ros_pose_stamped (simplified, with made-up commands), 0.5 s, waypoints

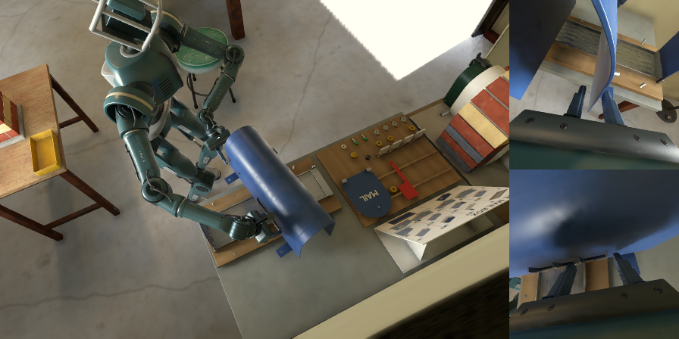R 584 -484 879, 43 39 -81, 67 -74 0, 68. L 365 -207 858, 53 -58 -62, -74 -67 0, 30. Base. Camera 676 -860 2023, -15 46 -87, 99 15 -9
right_pose: {position: {x: 0.5843, y: -0.4839, z: 0.8791}, orientation: {x: -0.888, y: -0.344, z: -0.286, w: 0.110}}
right_gripper: {position: 0.0678}
left_pose: {position: {x: 0.3646, y: -0.2073, z: 0.8584}, orientation: {x: 0.823, y: -0.364, z: 0.398, w: 0.178}}
left_gripper: {position: 0.0302}
base: {forward: 0.0000, left: 0.0000, turn_left: 0.000}

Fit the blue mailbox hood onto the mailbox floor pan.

right_pose: {position: {x: 0.5886, y: -0.4801, z: 0.8699}, orientation: {x: -0.888, y: -0.344, z: -0.286, w: 0.110}}
left_pose: {position: {x: 0.3748, y: -0.2181, z: 0.8471}, orientation: {x: 0.822, y: -0.365, z: 0.399, w: 0.178}}
base: {forward: 0.0000, left: 0.0001, turn_left: 0.000}
